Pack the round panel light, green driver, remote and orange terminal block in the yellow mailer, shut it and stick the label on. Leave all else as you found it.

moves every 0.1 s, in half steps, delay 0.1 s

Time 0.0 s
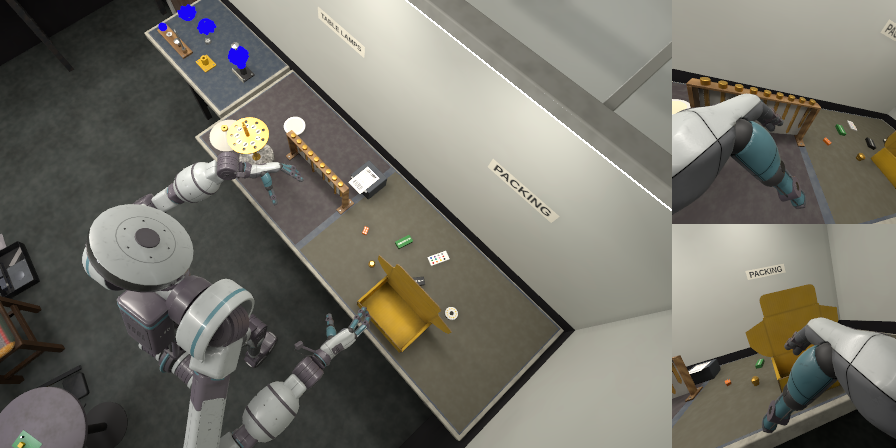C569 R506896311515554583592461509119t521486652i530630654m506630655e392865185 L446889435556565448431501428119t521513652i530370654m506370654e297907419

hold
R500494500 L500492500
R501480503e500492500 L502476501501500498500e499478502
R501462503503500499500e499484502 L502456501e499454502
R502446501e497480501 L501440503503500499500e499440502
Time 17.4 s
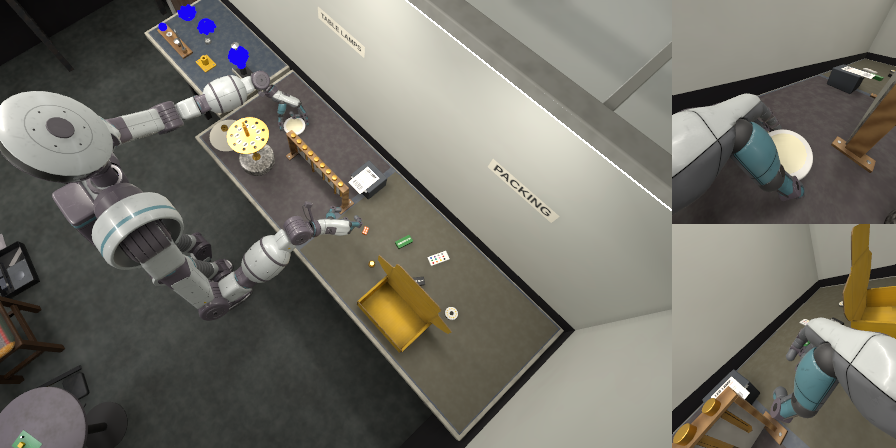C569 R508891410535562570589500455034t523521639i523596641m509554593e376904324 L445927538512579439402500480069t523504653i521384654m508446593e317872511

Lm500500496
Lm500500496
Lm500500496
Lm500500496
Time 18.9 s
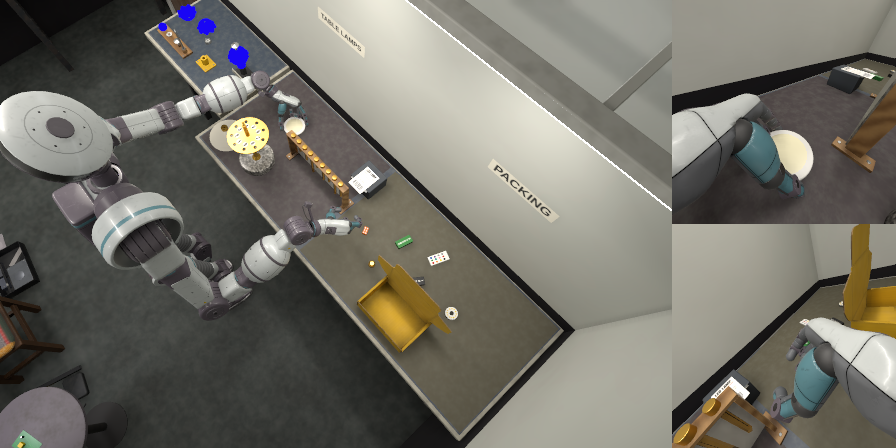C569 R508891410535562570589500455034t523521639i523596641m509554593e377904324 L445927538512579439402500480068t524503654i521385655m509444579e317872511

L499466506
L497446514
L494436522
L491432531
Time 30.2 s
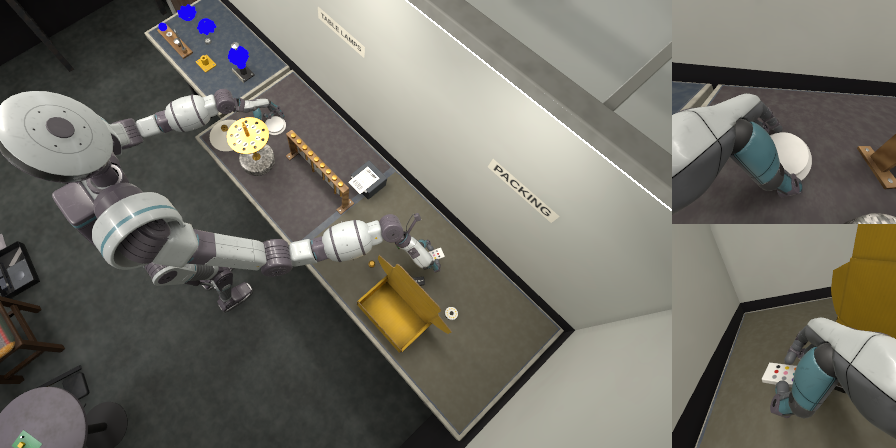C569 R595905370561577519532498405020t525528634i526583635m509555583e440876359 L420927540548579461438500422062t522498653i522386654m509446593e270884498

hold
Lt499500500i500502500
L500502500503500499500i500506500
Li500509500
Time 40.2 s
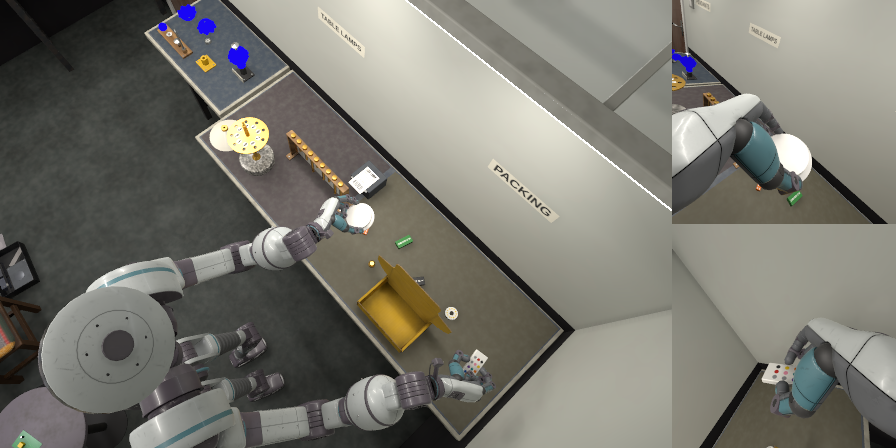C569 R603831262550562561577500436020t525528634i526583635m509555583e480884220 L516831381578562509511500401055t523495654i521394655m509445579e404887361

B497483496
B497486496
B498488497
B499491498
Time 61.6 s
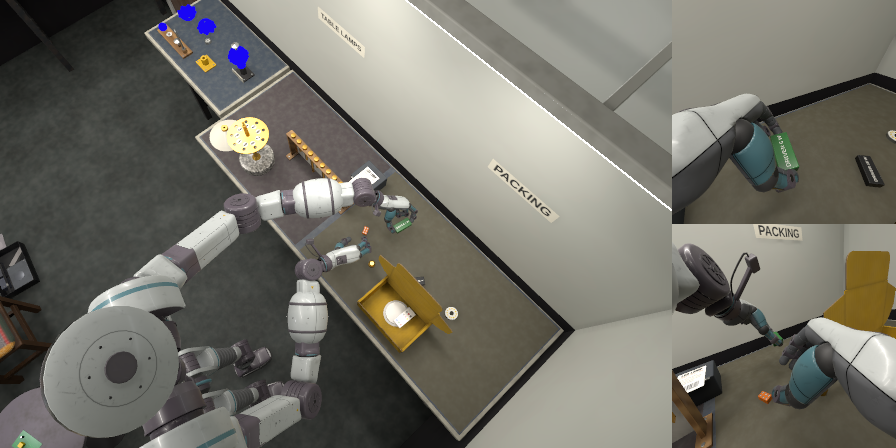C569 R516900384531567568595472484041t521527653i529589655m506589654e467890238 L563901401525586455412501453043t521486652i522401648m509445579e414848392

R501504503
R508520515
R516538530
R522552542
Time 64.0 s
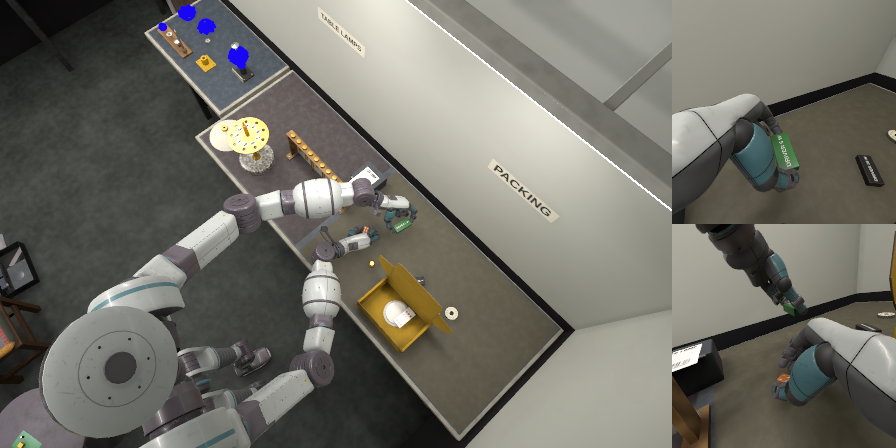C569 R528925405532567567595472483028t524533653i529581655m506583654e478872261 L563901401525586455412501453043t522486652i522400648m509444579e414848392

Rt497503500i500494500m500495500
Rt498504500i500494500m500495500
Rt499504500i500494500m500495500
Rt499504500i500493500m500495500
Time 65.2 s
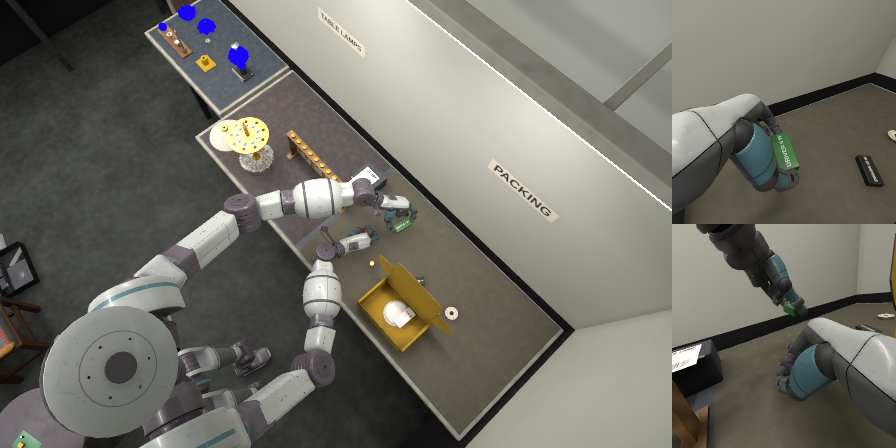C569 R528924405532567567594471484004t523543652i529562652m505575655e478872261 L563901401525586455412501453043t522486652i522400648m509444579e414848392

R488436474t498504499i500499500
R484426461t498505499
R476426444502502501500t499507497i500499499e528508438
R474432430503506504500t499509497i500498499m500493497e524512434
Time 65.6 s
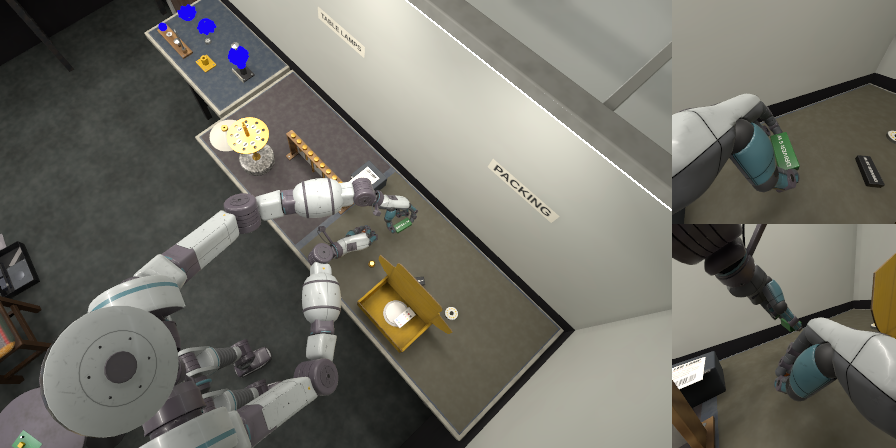C569 R526912399532567567594471483005t523543653i529561653m506574655e481874253 L563901401525586455412501453043t522486652i522400648m509444579e414847392

R473450413505516507500t499508497e507522432
R471470404511524510500t498508498i500497499m500492497e490534435
R474482398513530511500e477538438
R476490395512532512500e471540441
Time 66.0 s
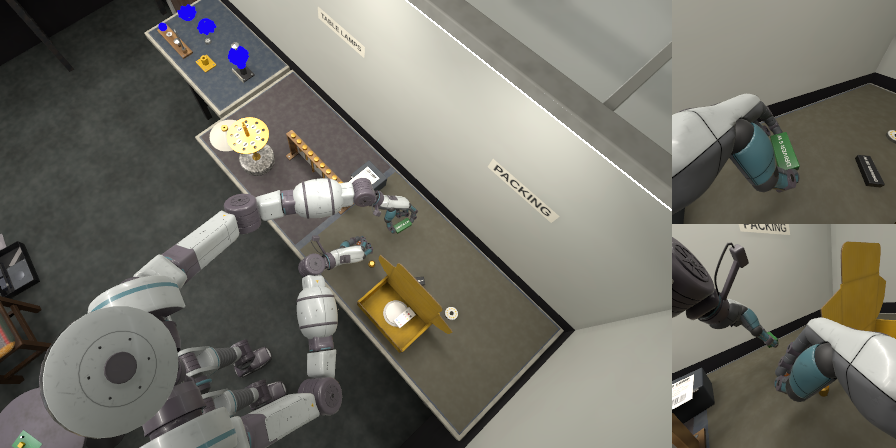C569 R520901382536565567593477473004t523543652i530560652m505574655e483878239 L563901401525586455412501453043t522486652i522400648m509444579e414847392

R480490395512532512500e471536441
R486492393510530512500e473532442
R501488394506528510500e482522440
R513488395503524508500e491512440
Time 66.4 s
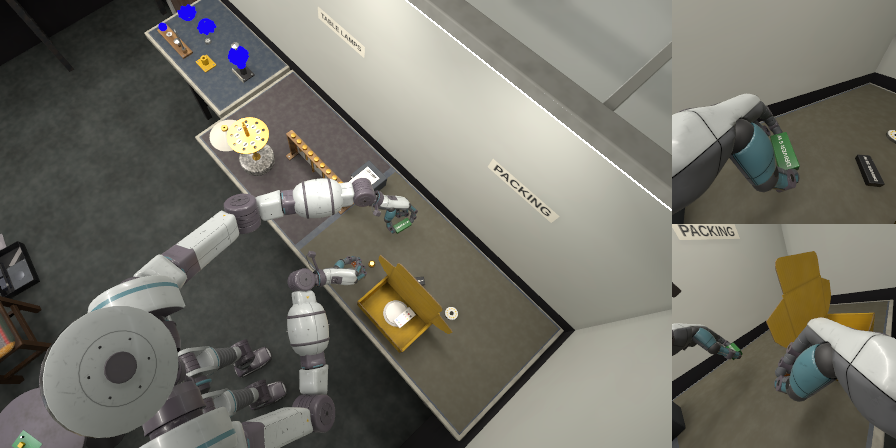C569 R516897356545563563586490449003t523543653i530560652m505574655e477887223 L563901401525586455412501453043t522486652i522400648m509444579e414847392

R529488400496518505500e506502438
R544488406490514502500e519492438
R562486414485508499500e532482440
R574486421482502496500e540472437
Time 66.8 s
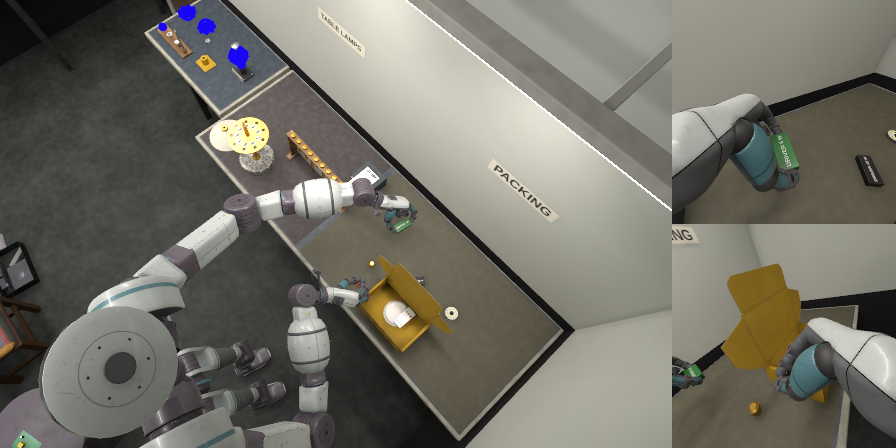C569 R523895335550567555579490440003t523543653i530560652m505574655e481886209 L563901401525586455412501453043t522486652i522400648m509444579e414848392

R580486428478498494500t497507498i500499500e546464438
R581486435478496496500t497503499i500502501m501494498e546460442
R571488446479496497500t497502499i500503501e539462452
R557490457484496497500i500502501
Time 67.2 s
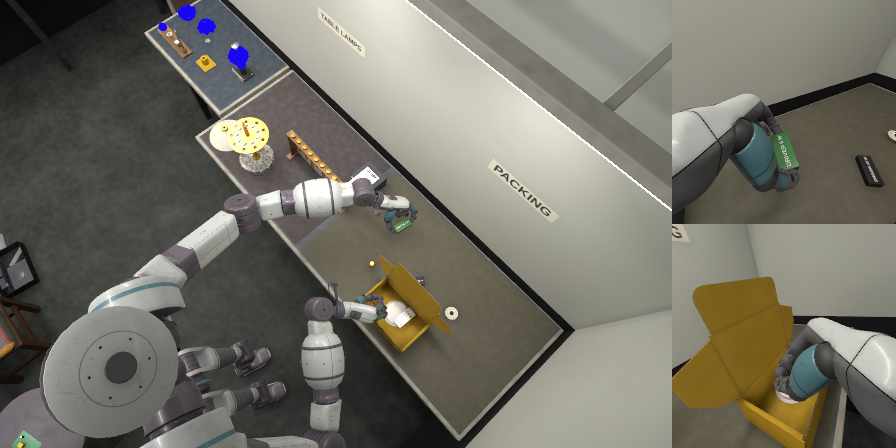C569 R538892322551572547580480443004t522542653i530560653m505574655e488880199 L563901401525586455412501453043t522486652i522400648m509444579e414848392

R532494476490498497500
R511498492t498505499m500495498
hold
hold
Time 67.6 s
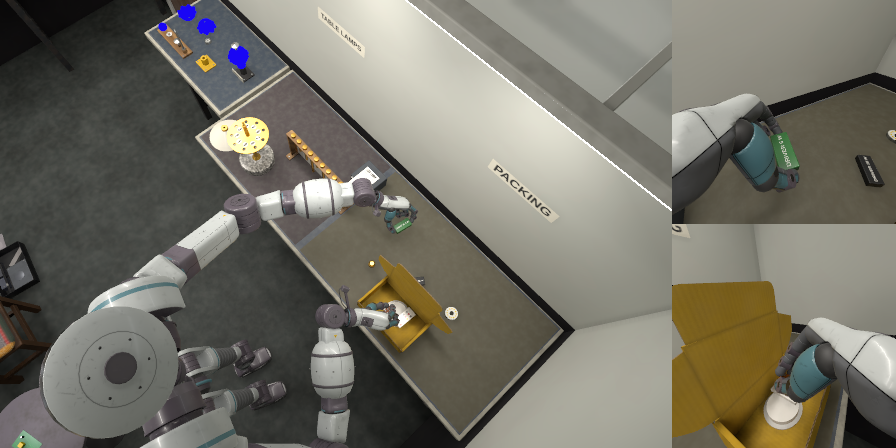C569 R546891315552575542580474446007t521540653i530562654m506573655e492876194 L563901401525586455412501453043t522486652i522400648m509444579e414848392

hold
R505526507
R509554513500498500500e490510506
R509570518t499505499m501495498e488512510
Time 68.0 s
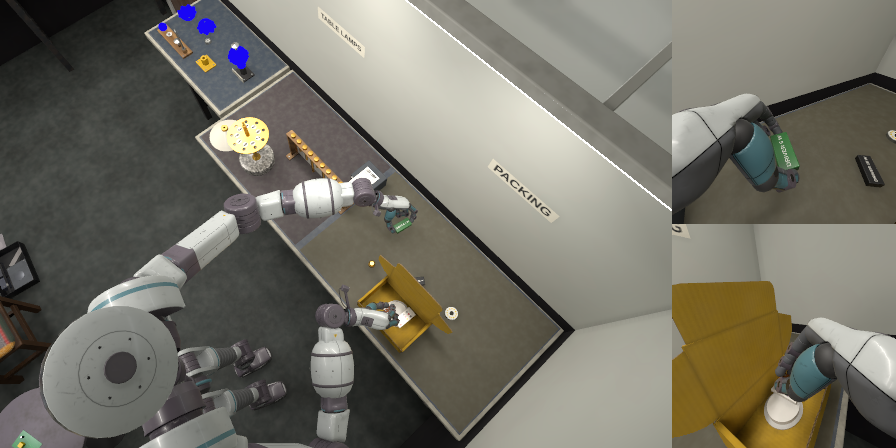C569 R546893316552574542580474446007t521541653i530562654m505573655e491876195 L563901401525586455412501453043t522486652i522400648m509444579e414847392

R511568519t499507498i500499499e489512513
R511566519t499508498i500498499e488514516
R509564518t500509497i500498499m501494497e486514515
R509556513t500510497i500498499e487510514
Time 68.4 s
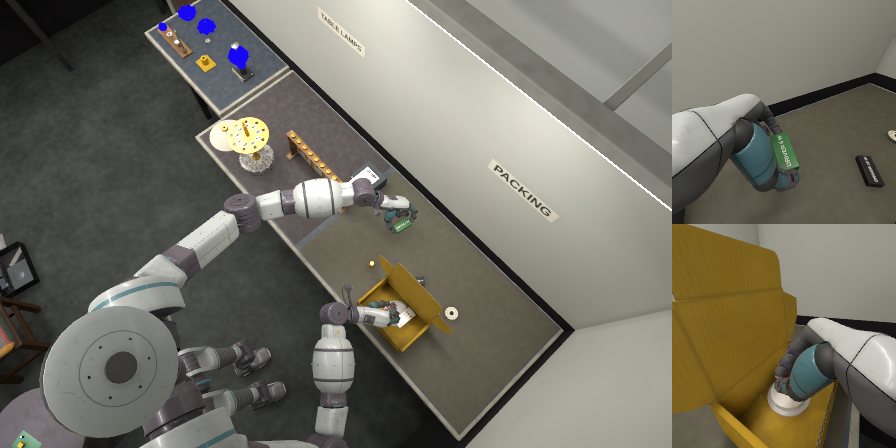C569 R549907320552574542581474447006t521541653i530561653m506574655e489879198 L563901401525586455412501453043t522486652i522400648m509444579e414848392

R508546511i500498499m500492497e490508511
R505538507e494506508
R503532504t498507498m500492497
R504514502t498503499i500502501m501494497
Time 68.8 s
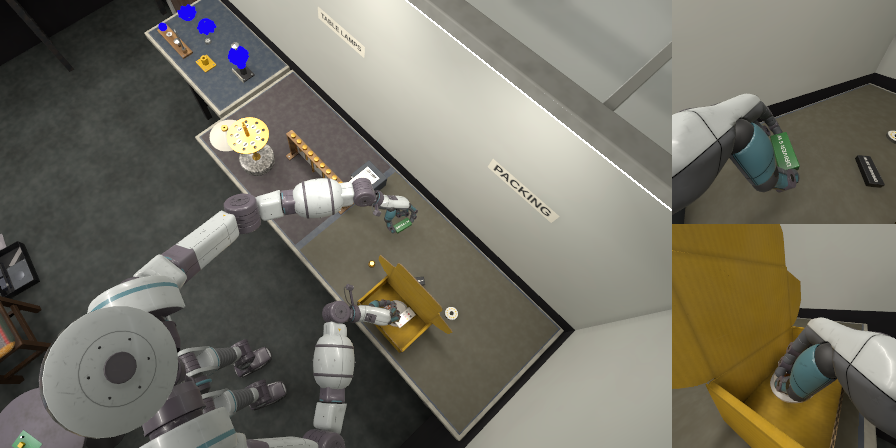C569 R550918322552575542581474447004t522543653i530560652m505574655e486881201 L563902401525586455412501453043t522486652i522400648m509444579e414848392

hold
R500504500
Rm500495498
Rt499504499m500496499
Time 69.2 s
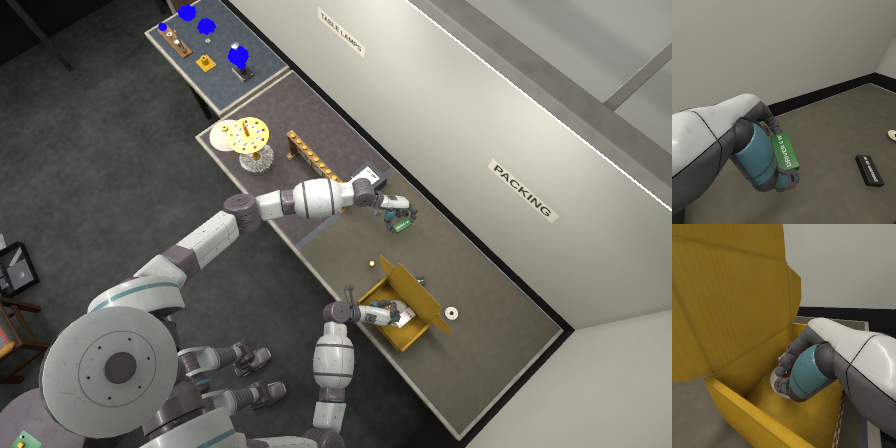C569 R551920323552574542581474447006t522541653i530561653m506574654e486881201 L563901401525586455412501453043t522486652i522400648m509444579e414848392

Rt500501500m500499500
Rt500499500m500501500
Ri500501500
Rt500499500m500501500
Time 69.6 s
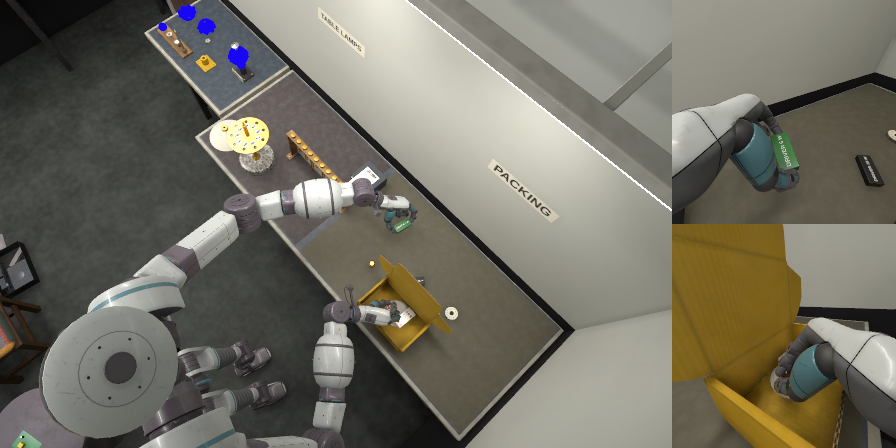C569 R551920323552574542581474447007t522540653i530561653m506574655e486881201 L563901401525586455412501453043t522486652i522400648m509444579e414848392

Ri500502500m500502500
Rt500497499i500504500m500504500
Rt500493500i500511501m500508501
Rt499490500i500515501m500512500
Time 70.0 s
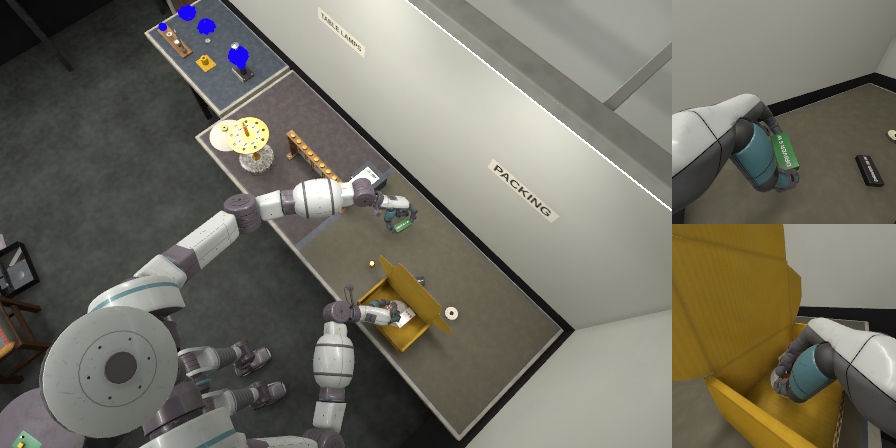C569 R551920323552574542581474447010t522539653i530563653m506576654e486881201 L563901401525586455412501453043t522486652i522400648m509444579e414848392

Rt500493500i500517501m500512500
R500498500t500497500i500512501m500505500
Rt500501500i500507501m500499500
hold
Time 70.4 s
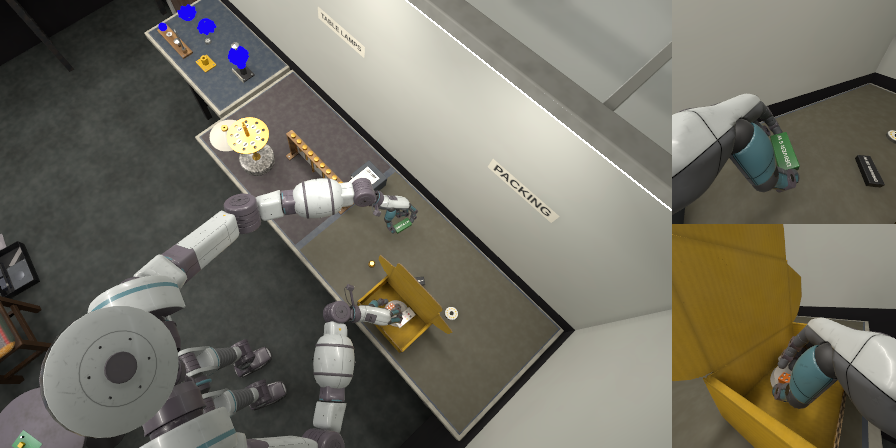C569 R551920323552574542581474447034t522530653i530581654m506588654e486881201 L563901401525586455412501453043t522486652i522400648m509444579e414848392

Rm500497500
L495500496
R500498500 L475500479500494500500
L449500459500486500500
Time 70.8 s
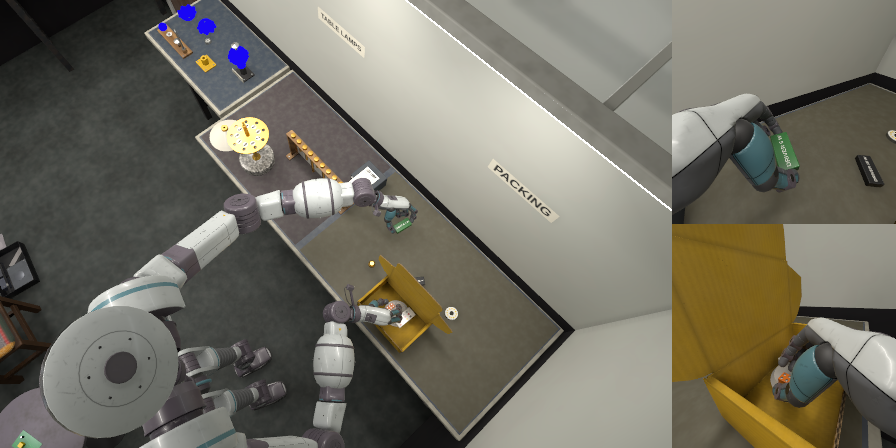C569 R551920323552574542581474447032t522531653i530584655m506585654e486881201 L562901401525586455412501453043t522486652i522400648m509444579e414848392

L423498443499480497500
R498492499 L413496433499478497500e395528524
R494472495 L411498427498478499500e402530514
R489446490 L413498427498478499500e411534501
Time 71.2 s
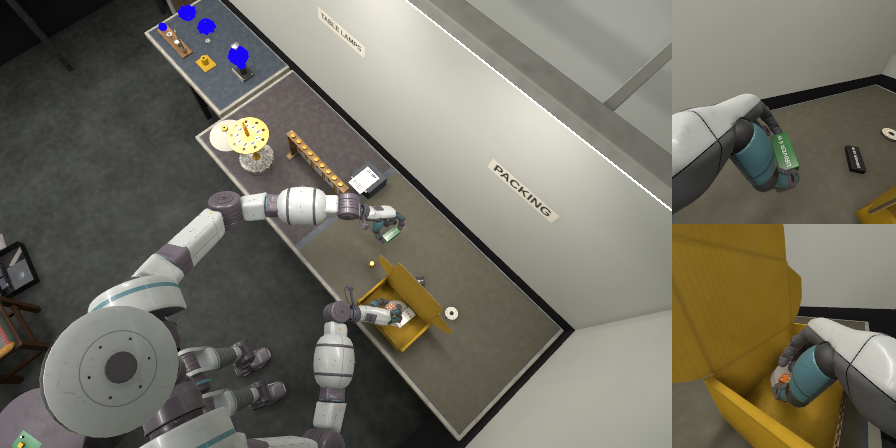C569 R551919323552574542581474447032t522531653i530584655m506584654e486881201 L549901390532586459419502442043t522486652i522400648m509444579e395853397

R484424483 L414500425498478499500e416538490
R479410479 L414498425496478498500e423540485
R477406475 L420500418496478498500e438544476
R481406471500500500500 L427500413497476501500e453548468
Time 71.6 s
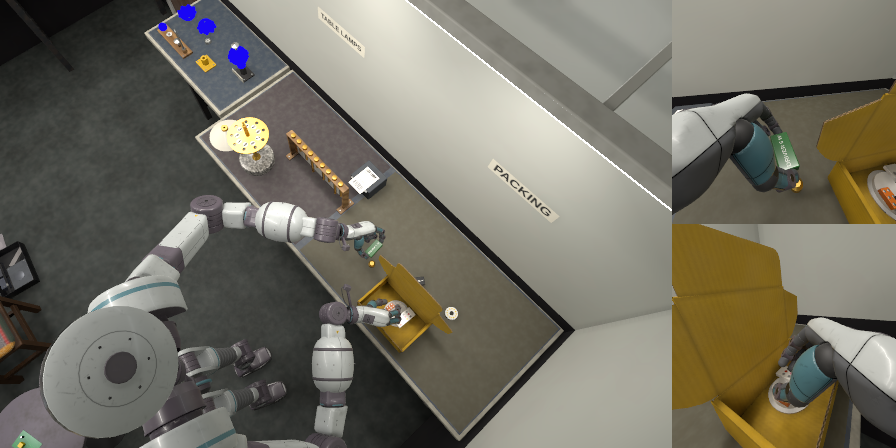C569 R548904320552574543581474447032t521531653i530584655m506584654e489878197 L531900375540584464430503429043t522486652i522400648m509444579e377861396

R496406462504500500500 L442494405500476500500e475552456
R512416448505502503500 L454496398500476500500e492556447
R530430434507502504500 L467496390497476501500e514562435
R540442426510504503500 L478494389497476501500e532564426
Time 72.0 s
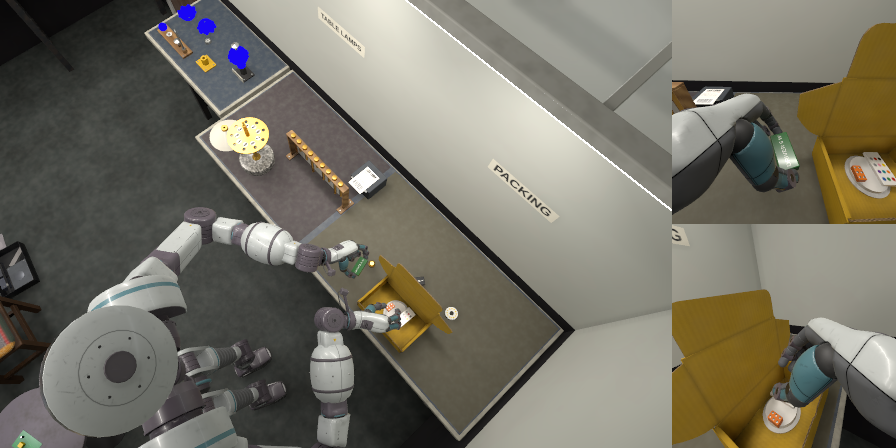C569 R546885311551574544581476446032t521531653i530584655m506584654e493874190 L518899355547584471444503417043t522486652i522400648m509444579e369872387

R548464419513504502500 L486494387500476500500e545564417
R551486414513504502500 L490494384500476500500e553562410
R551506409510504503500 L490494384499476502500e556558403
R551518409510504503500 L492492385499476502500e559552397
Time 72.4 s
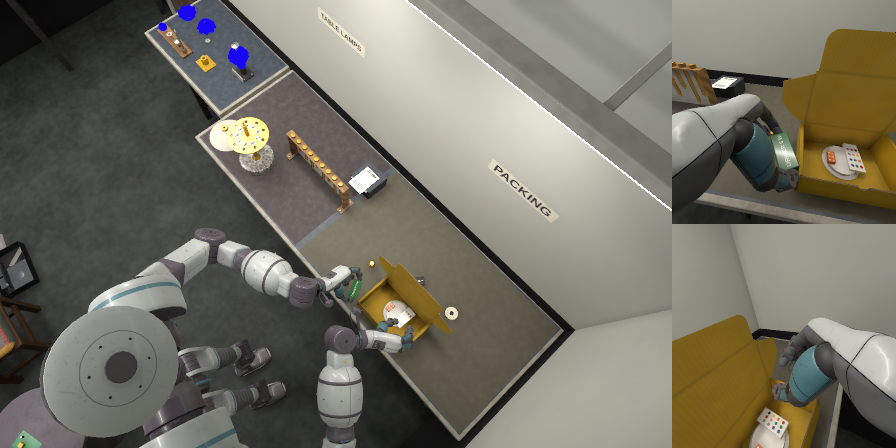C569 R555876295551571549580482442032t521531653i530584655m506584654e494867173 L514897332552583479459502409043t522486652i522400648m509444579e376885371

R552524412510504503500 L501492385500474500500e567546390
R550528411510502503500 L513494386500472500500e578540382
R550528411510502503500 L544494406500468500500e595526377
R551526409511504501500 L576494430499466502500e611508383
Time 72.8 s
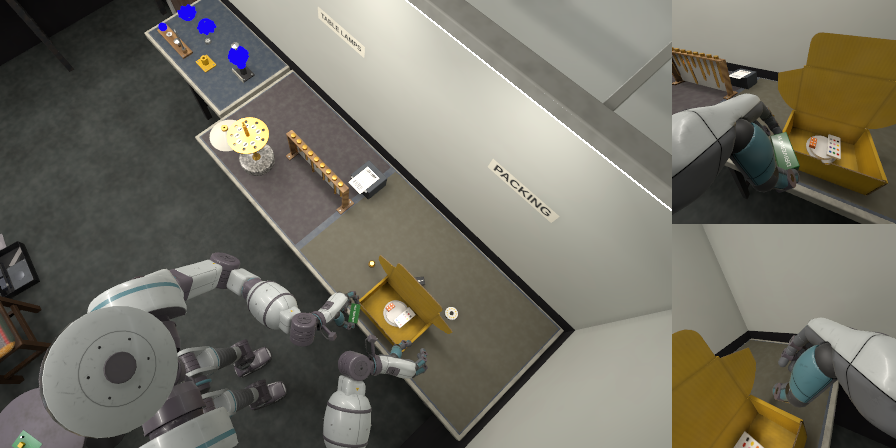C569 R566881276551568553579488440032t521531653i530584655m506584654e489860154 L513895309557582489478502403043t522486652i522400648m509444579e389895349

R552526412511504501500 L600496464499468502500e611490405
R551528414510504503500 L608498493500472500500e603476430
R551526414510504503500 L609498513500476500500e595468446
R548524416510502503500 L607496519498478499500e591462455
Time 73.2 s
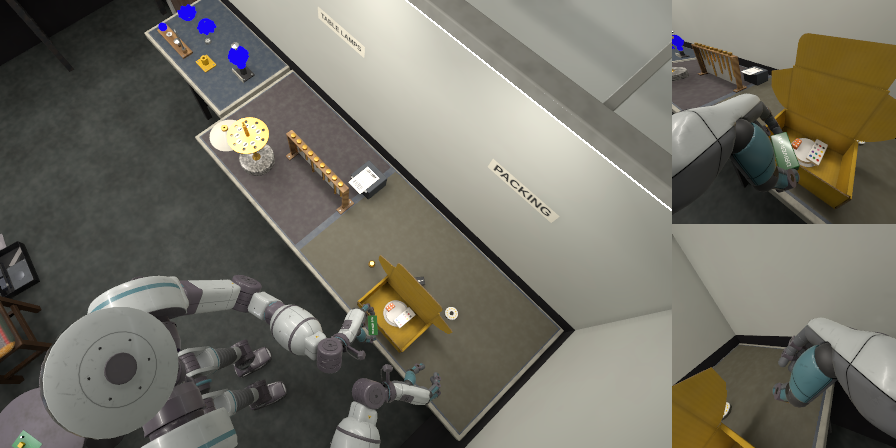C569 R577886257551565557577494437032t521531653i530584655m506584654e485852139 L532894301558581502501502400043t522486652i522400648m509444579e411894328

R540522426510502503500 L593498514498482499500e586454484
R533516441 L574498512501486498500e578448509
R518508467504502502500 L542498509501492498500e548464515
R504502491 L515498505e519486507
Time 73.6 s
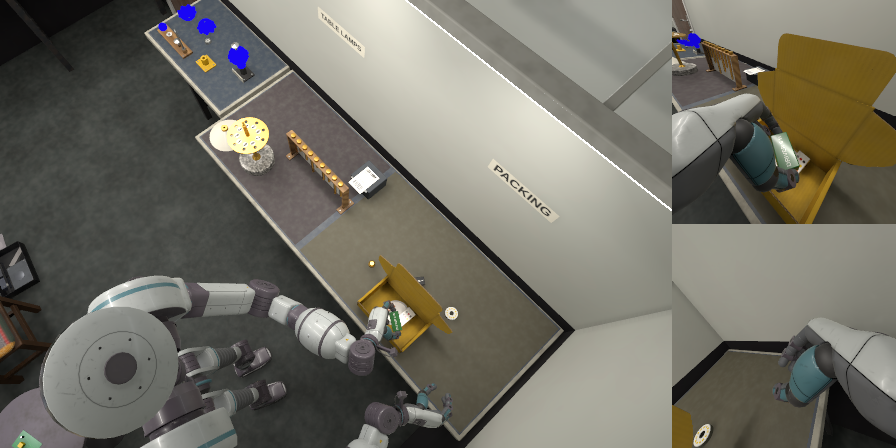C569 R586891242551562560576500436032t521531653i530584655m506584654e481844129 L552893305558581510515501401043t522486652i522400648m509444579e429885324

L499500502e504498502
hold
hold
hold
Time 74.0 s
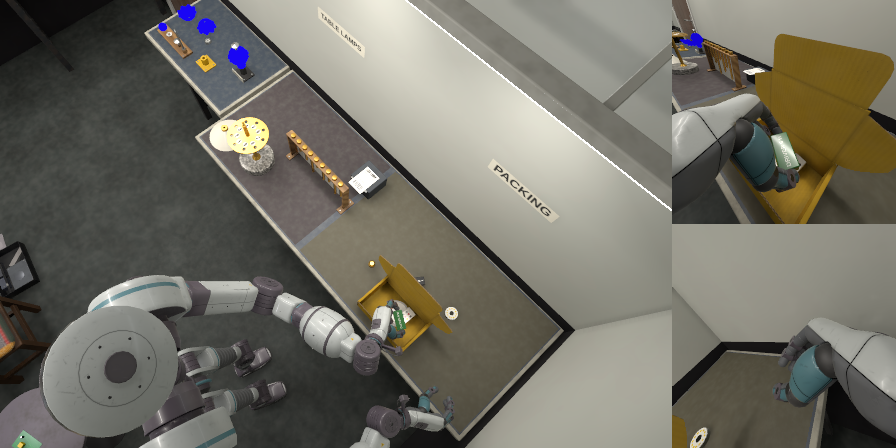C569 R587891241551561560576500435032t521531653i530584655m506584654e481843128 L554893306558581510516501401043t522486652i522400648m509444579e431883325

R503502499
L501500498
hold
R500500500
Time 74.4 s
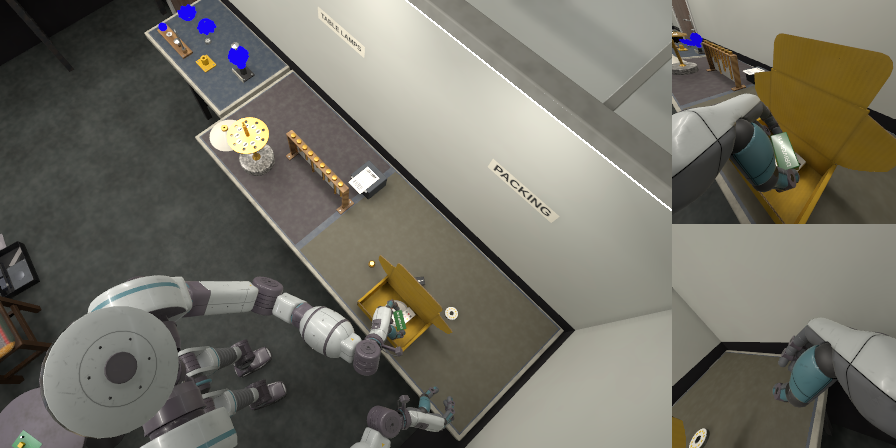C569 R587891241551562560576500435032t521531653i530584655m506584654e481843128 L554893305558581510516501401043t522486652i522400648m509444579e431883325

hold
hold
Rt500496500i500504500m500504500 L508524506e507488521
Rt500494500i500507500m500507500 L514548513e508488529
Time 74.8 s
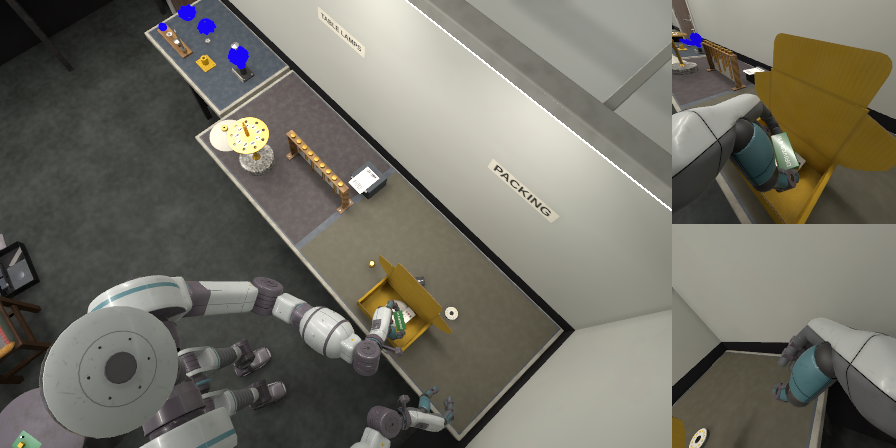C569 R587891241551562560576500435032t521531653i530584655m506584654e481843128 L554894305558581510516501401043t522486652i522400648m509444579e431883325

Rm500506500 L516562517e501496516
L516564517499500502500e496504500
L517558515e495504496
L514556513e495504496
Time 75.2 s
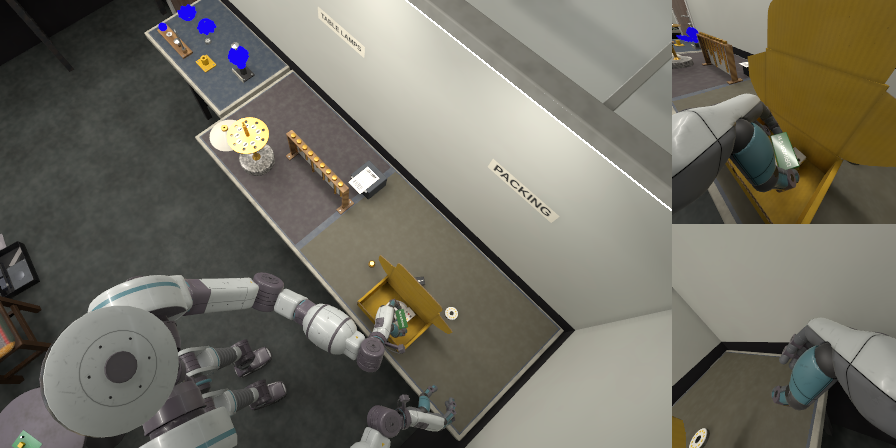C569 R587891241551562560576500435044t521526653i530591655m506591654e481843128 L558906309558581511517501401043t522486652i522400648m509444579e432882328

L511552510e495506496
L509542509e495504496
L505534507e497504496
L505526504e497502496
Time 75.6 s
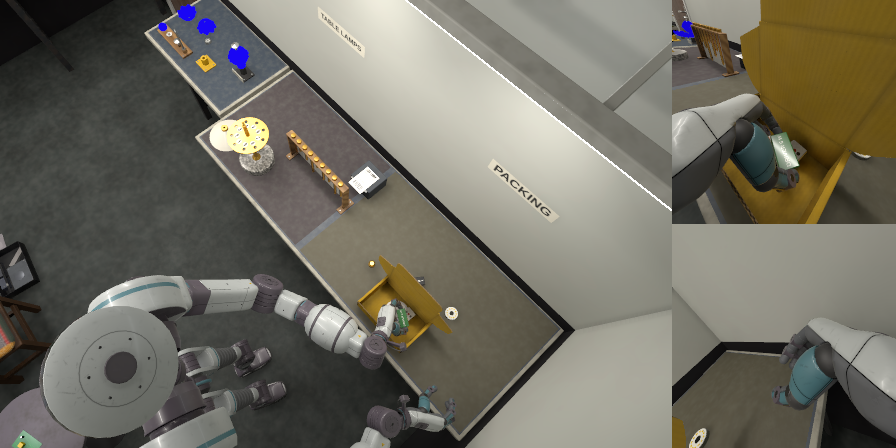C569 R587891241551562560576500435044t521526653i530591655m506591654e481843128 L560918311558581511516501401043t522486652i522400648m509444579e431883327

L500516500e499502497
R500500500
L500500500
hold
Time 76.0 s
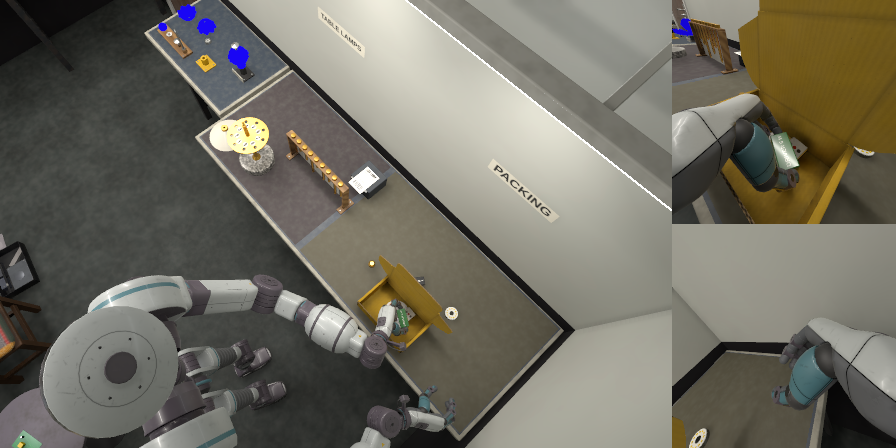C569 R587891241551562560576500435044t521526653i530591655m506591654e481843128 L560920311558581510516501401043t522486652i522400648m509444579e431883327

hold
hold
hold
R500498500 L500498500
hold
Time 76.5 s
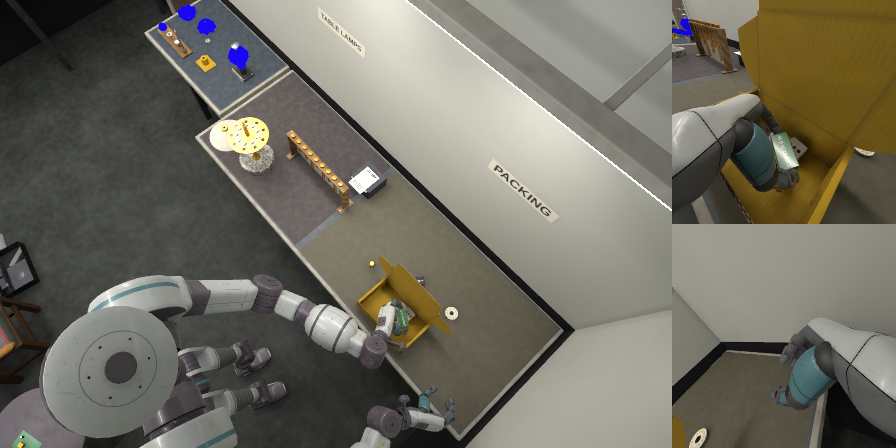C569 R587891241551562560576500435044t521526653i530591655m506591654e481843128 L560920311558581510516501401043t522486652i522400648m509444579e431883327

hold
hold
L500502500t500491500i501507500
L500504500t500497500i500502500
Lt501500501i500500501
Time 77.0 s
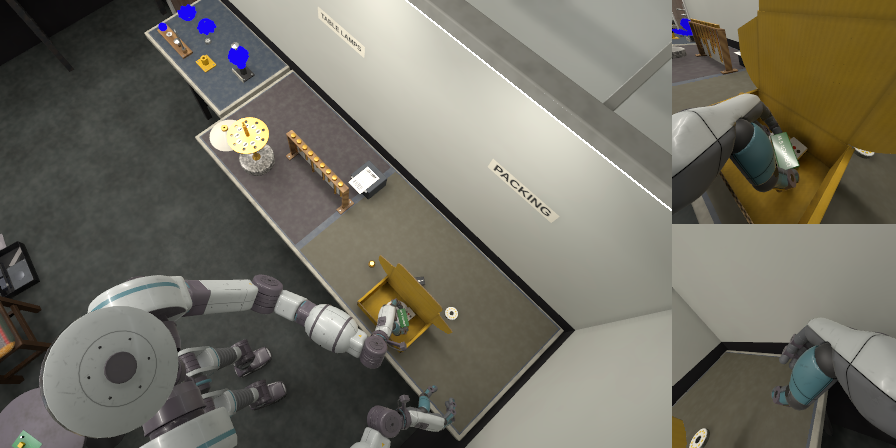C569 R587891241551562560576500435044t521526653i530591655m506591654e481843128 L560920311558581510516501401043t522486652i522400648m509444579e431883327

Lt500501501i500500502
Li500500503
Lt499501500i500499503
Lt500502500i500498504
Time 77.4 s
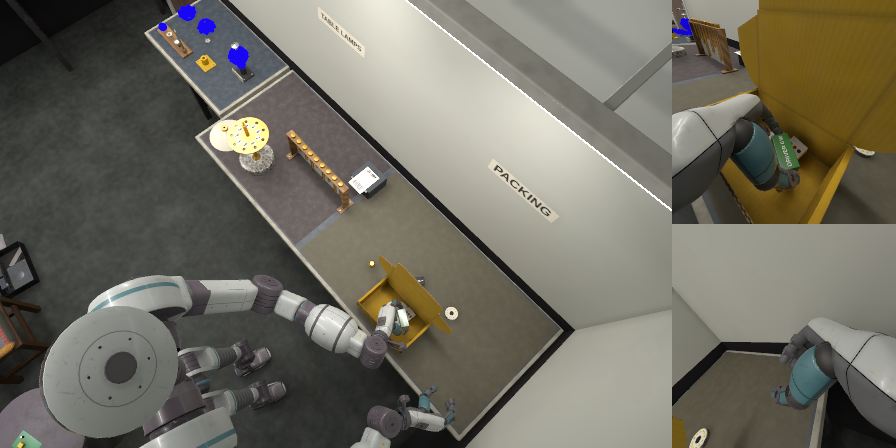C569 R587891241551562560576500435044t521526653i530591655m506591654e481843128 L560920311558581510516501401046t522488653i521398651m509444579e431883327

L498496499t501507500i500492504m500501504
L496478498t500506500i500494502m500502508
L494454495m500502509
L489432490t499501501m500501509e506492510
